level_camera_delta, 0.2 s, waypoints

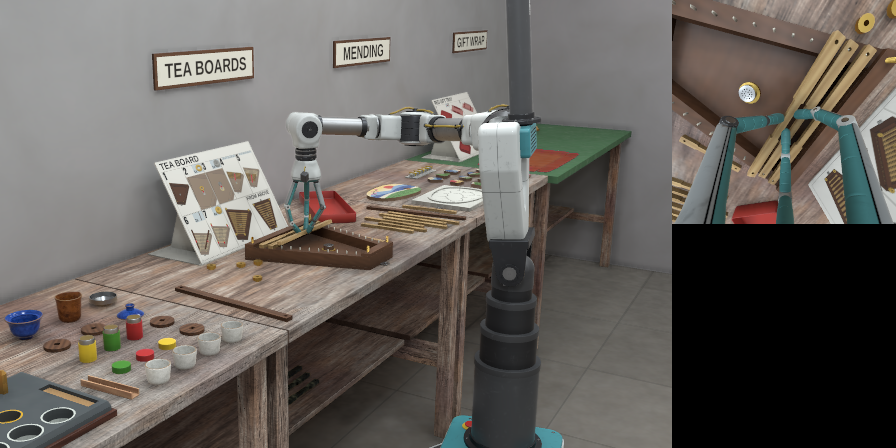R -80 624 2246, 1 100 0, -86 0 51, 21, tips 0 -6 198, 17 14 200, -18 14 200. Base. Camera 687, 0 26 97, 100 -1 0

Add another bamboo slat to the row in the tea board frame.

R500509500499501500485t500505498i500497500m499497500 B500501500
